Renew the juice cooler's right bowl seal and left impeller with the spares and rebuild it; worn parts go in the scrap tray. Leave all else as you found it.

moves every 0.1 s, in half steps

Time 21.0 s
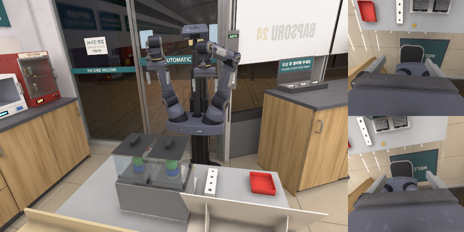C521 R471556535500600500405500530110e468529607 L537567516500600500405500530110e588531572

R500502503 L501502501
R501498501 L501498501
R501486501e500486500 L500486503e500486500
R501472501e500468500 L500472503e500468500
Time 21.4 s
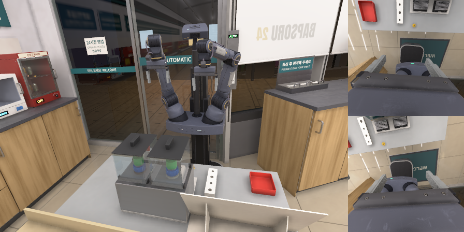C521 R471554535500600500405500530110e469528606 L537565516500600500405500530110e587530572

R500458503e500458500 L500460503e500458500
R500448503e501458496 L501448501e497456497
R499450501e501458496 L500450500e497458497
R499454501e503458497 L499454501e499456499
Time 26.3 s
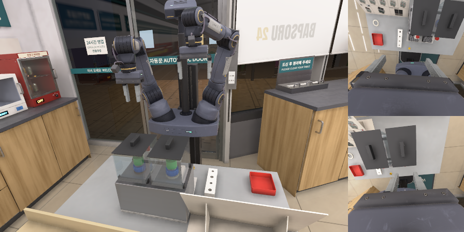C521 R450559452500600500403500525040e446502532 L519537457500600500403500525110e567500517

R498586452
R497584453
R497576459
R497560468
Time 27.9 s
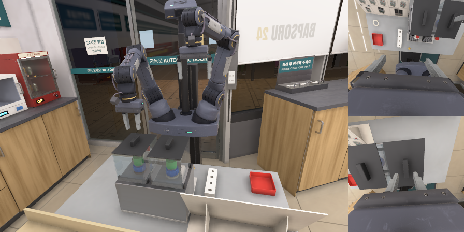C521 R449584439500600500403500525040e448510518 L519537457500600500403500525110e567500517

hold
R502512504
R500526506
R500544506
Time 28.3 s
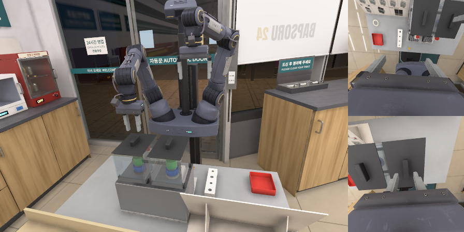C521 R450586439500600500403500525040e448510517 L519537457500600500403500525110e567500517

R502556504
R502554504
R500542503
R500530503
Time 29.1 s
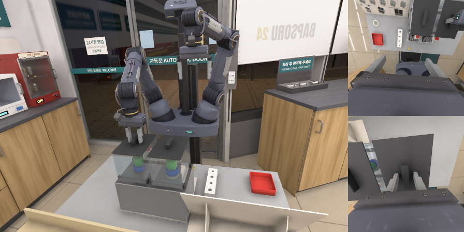C521 R450600439500600500403500525040e448513514 L519537457500600500403500525110e567499517

R500498503500500500460
hold
hold
hold
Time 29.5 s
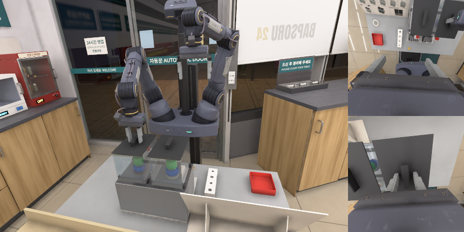C521 R450599439500600500403500525032e448513514 L519537457500600500403500525110e567499517

hold
hold
hold
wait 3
R500486503
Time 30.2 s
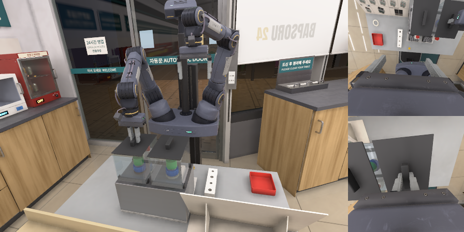C521 R449599439500600500403500525017e448513514 L519537457500600500403500525110e567500517

R499470504
R490458502
R476458502500504500500
R450470501500508500500
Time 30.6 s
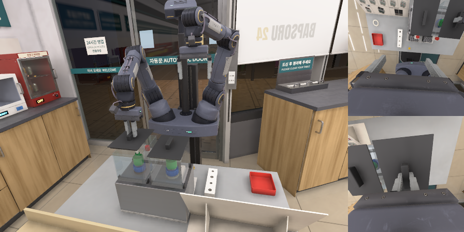C521 R446591439500600500404500526017e447511516 L519537457500600500403500525110e567499517

R428484499500510500500
R406492495500512500500
R398494496500514500500
R397498497499516501500
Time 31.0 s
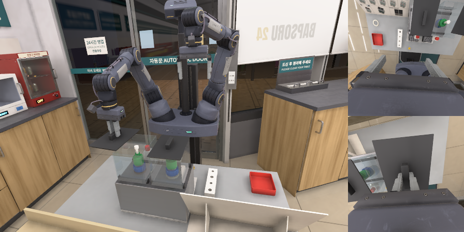C521 R426590437500600500406500535017e441514515 L519537457500600500403500525110e567500517

R398504498499516501500
R409522498500512500500
R422542499500510500500
R446566499499508501500
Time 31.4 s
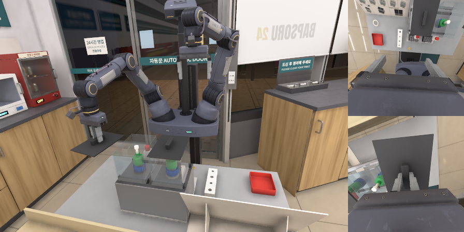C521 R408596436500600500410500544017e433519511 L519537457500600500403500525110e567499517

R463584501500506503500
R476596502e491546459
R485602502500502500500
R490604502
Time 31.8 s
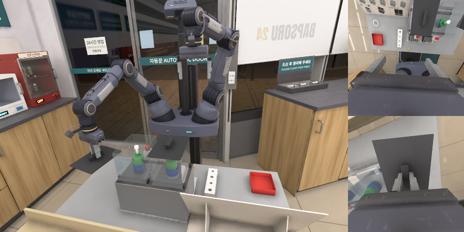C521 R403617436500600501411500546017e430526505 L519537457500600500403500525110e567499517

R489604503500502500500
R490602502
R490604502
R490602502497502500500
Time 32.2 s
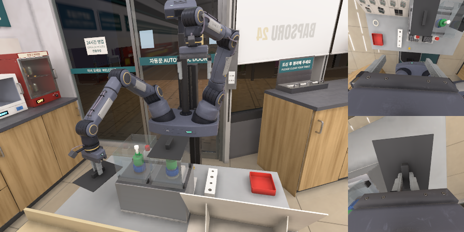C521 R400639436500600501411500546017e427537499 L519537457500600500403500525110e567499517

R490600502
R489604503500502500500
R487600502500502500500
R492596503
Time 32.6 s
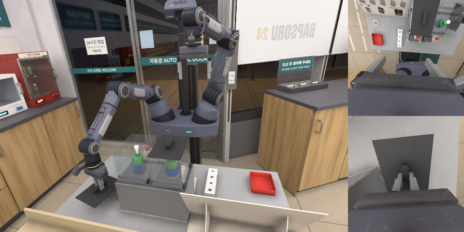C521 R398662436500600501412500548017e424551493 L519537457500600500403500525110e567499517

R493584502499502501500
R497566503
R500548503
R501528501
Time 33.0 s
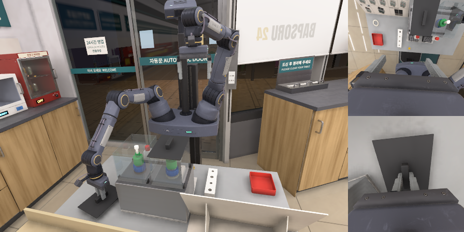C521 R397675435500600500413500549017e422563490 L519537457500600500403500525110e567499517

R500520503500500500523
R500510503
hold
hold
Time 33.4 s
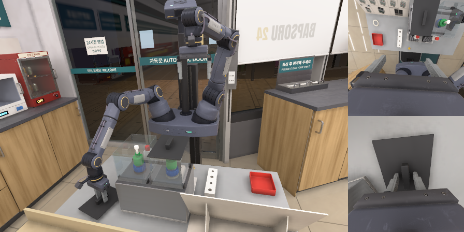C521 R397677435500600500413500549040e422565490 L519537457500600500403500525110e567499517

hold
hold
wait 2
R502484504
R503464503500500500524
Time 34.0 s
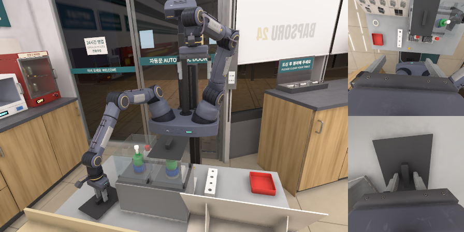C521 R397675435500600500413500549040e422564490 L519537457500600500403500525110e567500517

R506434503500502500500
R513412504500504500500
R521396503500508500500
R528396505500512500500
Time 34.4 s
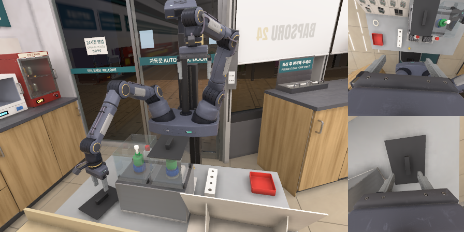C521 R400656436500600500415500552064e425550493 L519537457500600500403500525110e567499517

R531398504500512500500
R531396504500512500500
R528398505500512500500
R530396503500512500500
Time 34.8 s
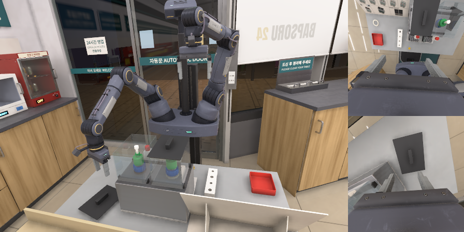C521 R406634436499600500420500560064e430535499 L519537457500600500403500525110e567499517

R531396504501512499500
R531396504501514499500
R528398505500514500500
R531396504500512500500
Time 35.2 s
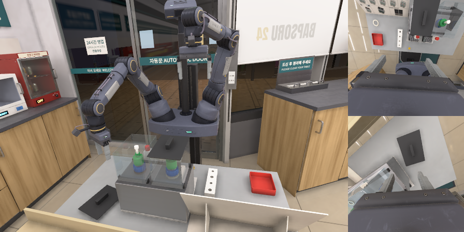C521 R412612436500600500426500568064e435523506 L519537457500600500403500525110e567499517

R536400506500514500500
R544410505500518500500
R558428505500524500500e540482507
R571452506501530501500
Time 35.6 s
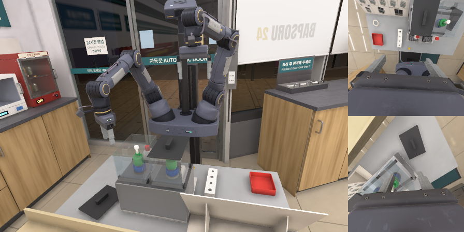C521 R423595437500600500437500578064e442516512 L519537457500600500403500525110e567499517

R582474508500536500500
R587490509500538500500
R581502509500534500500
R575512507500530500500
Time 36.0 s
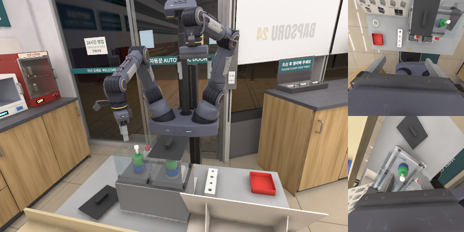C521 R441593438499600500460500591064e452512515 L519537457500600500403500525110e567499517

R563528506500526500500
R546540507501520499500
R530538506501514499500
R516528504
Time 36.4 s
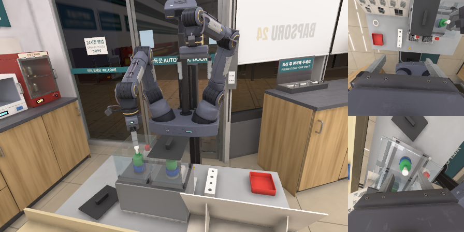C521 R449600439500600501472499596064e457513513 L519537457500600500403500525110e567499517

R506514503499502499500
hold
R499500504
hold
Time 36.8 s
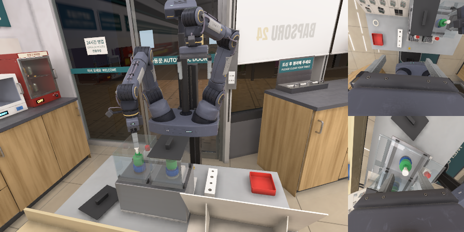C521 R450601439500600500472500596064e458513513 L519537457500600500403500525110e567499517

R500500503
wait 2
R501516501
R500534500
R500558500
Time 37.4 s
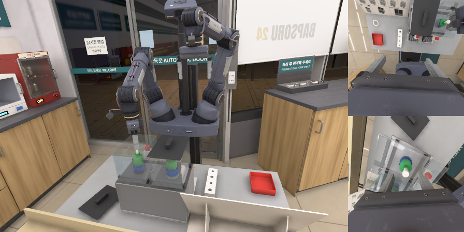C521 R450605439500600500472500596064e458514512 L519537457500600500403500525110e567499517

R499574501
R500576503
R500564503499500501500
R500544503
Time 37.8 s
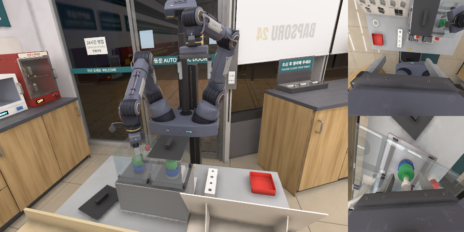C521 R450620439500600500472500596064e458519506 L519537457500600500403500525110e567499517

R500526503
R500514503
hold
hold
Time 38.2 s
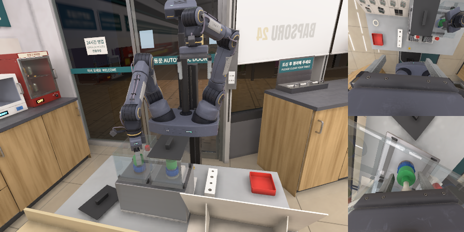C521 R450623439500600500472500596064e459520505 L519537457500600500403500525110e567499517

R500498503500500500468
hold
hold
hold
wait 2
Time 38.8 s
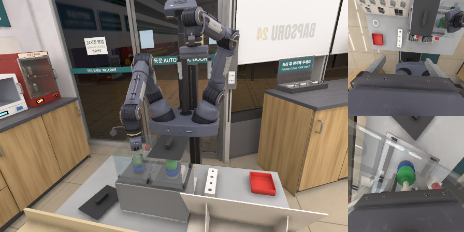C521 R450623439500600500472500596047e459520505 L519537457500600500403500525110e567499517

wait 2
R500488503
R500478503
R501464501
R500458503
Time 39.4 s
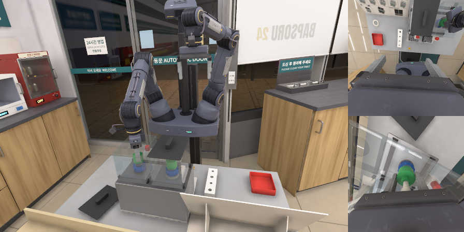C521 R450619438500600500472500596047e458519507 L519537457500600500403500525110e567499517

R499450504
R493432507500504500500
R486412515500510500500
R478402521500514500500
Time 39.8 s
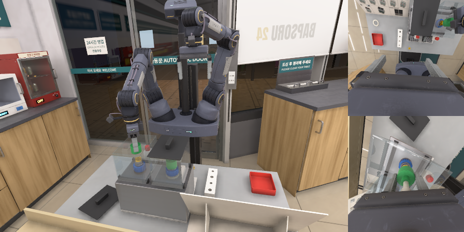C521 R448605440500600500475500597047e457514512 L519537457500600500403500525110e567499517

R474408525500516500500
R470428527501518501500
R462454533501524501500
R451476539500532500500
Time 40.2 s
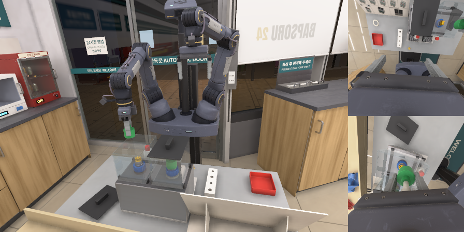C521 R442589445499600500489500599047e455508521 L519537457500600500403500525110e567499517

R444490546500536500500
R442498548500536500500
R449502543500532500500
R458506537500526500500
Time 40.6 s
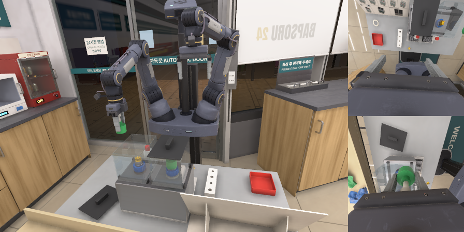C521 R430588454500600500515500599047e451504527 L519537457500600500403500525110e567499517

R466522528500522500500
R470544524499518501500
R467570527500520500500
R462588533500524500500e496522463
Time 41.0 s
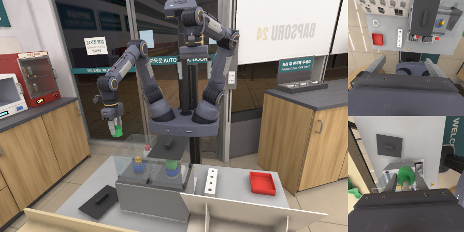C521 R422597459500600500530500595047e448505527 L519537457500600500403500525110e567499517

R459596536500526500500
R460596534499524501500
R460598534499524501500
R463600531500522500500
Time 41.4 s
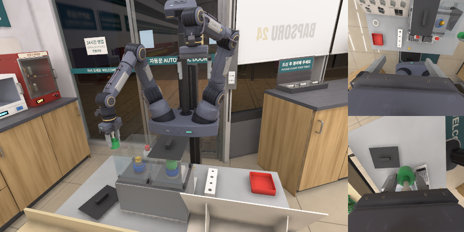C521 R414618466499600500547500588047e446510519 L519537457500600500403500525110e567500516

R466602528500522500500
R470602524499518501500
R474602522499516501500
R477604522500516500500
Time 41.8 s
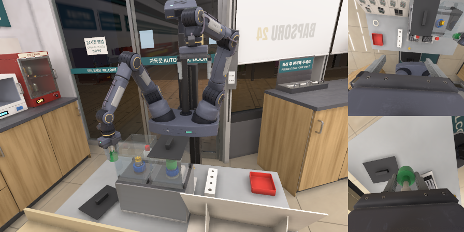C521 R407641471499600500559500581047e440520508 L519537457500600500403500525110e567500517

R478604521500514500500
R478604518500512500500
R479600516497512500500
R482592516497512500500
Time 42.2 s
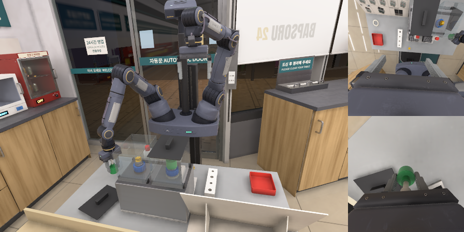C521 R402663474499600500567500574047e430534499 L519537457500600500403500525110e567500517

R489572512
R496556504
R500536503
R501522501500502500517
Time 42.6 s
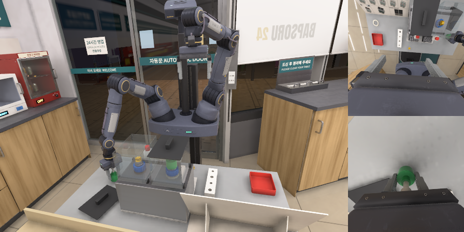C521 R400676476500600500569500572047e425544495 L519537457500600500403500525110e567500517

R501510501
R500504503500500500500
hold
hold
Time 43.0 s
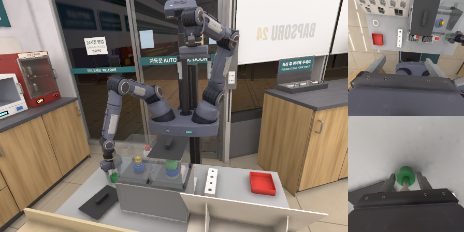C521 R400677476500600500570500572064e425546495 L519537457500600500403500525110e567500517

hold
hold
hold
hold
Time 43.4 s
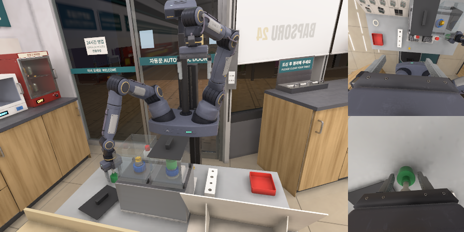C521 R400677475500600500570500572064e425545495 L519537457500600500403500525110e567500517

hold
hold
hold
hold
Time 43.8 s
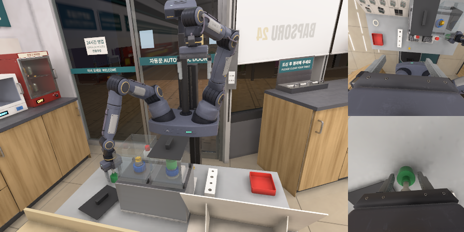C521 R400677475500600500570500572064e425545495 L519537457500600500403500525110e567500517

hold
hold
R501484501
R503464500500500500508
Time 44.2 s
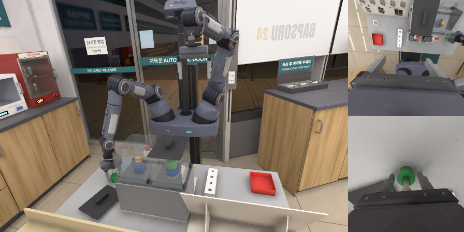C521 R400676475500600500570500572064e425545495 L519537457500600500403500525110e567500517

R507436498500504500500
R514412494500508500500
R521400486500512500500
R528400482500516500500
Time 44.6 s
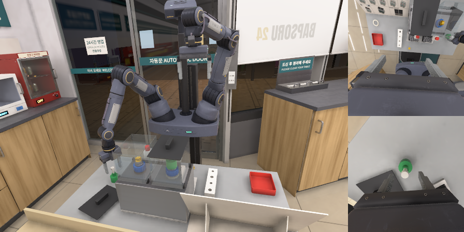C521 R403659474500600500573500568072e433532500 L519537457500600500403500525110e567500517

R530400479500518500500
R530400479500518500500
R532400480500518500500
R532398480500518500500
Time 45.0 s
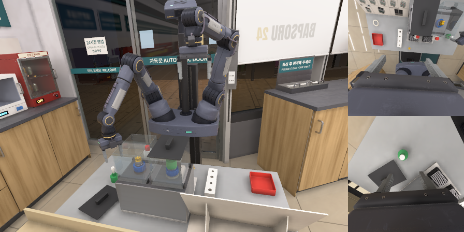C521 R409638469500600500582501558072e445519507 L519537457500600500403500525110e567500516

R530400479500518500500
R529402480500518500500
R530400479500518500500
R532400477500518500500
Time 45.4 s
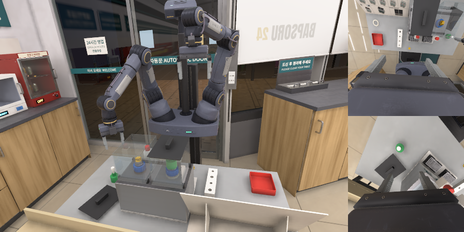C521 R416616464500600499589501546072e455511516 L519537457500600500403500525110e567500516

R536404476501520501500
R540410471500524500500
R549426464500530500500
R556446460501534499500
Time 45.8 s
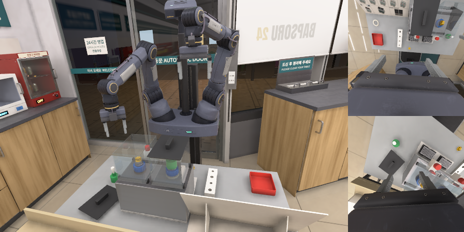C521 R424597458499600499596501529072e463508521 L519537457500600500403500525110e567500516

R562466456500536500500
R562480456500536500500
R561496458500536500500
R559508457500538500500
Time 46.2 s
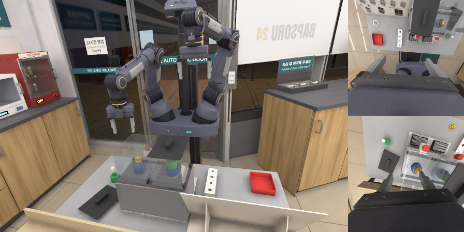C521 R437592448499600500600501503072e471512517 L519537457500600500403500525110e567500516

R556524460499536499500
R554540462499532499500
R540564471500526500500
R526580481500518500500
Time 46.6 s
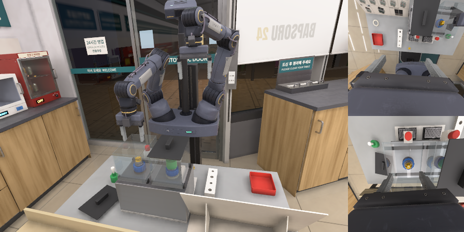C521 R448601440499600501598501480072e479519510 L519537457500600500403500525110e567500517

R512584492
R503576500
R500556503
R500534503
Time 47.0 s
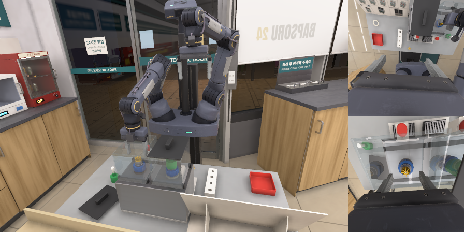C521 R450616438499600501597501476072e480526505 L519537457500600500403500525110e567500517

R499516504
hold
hold
hold
hold
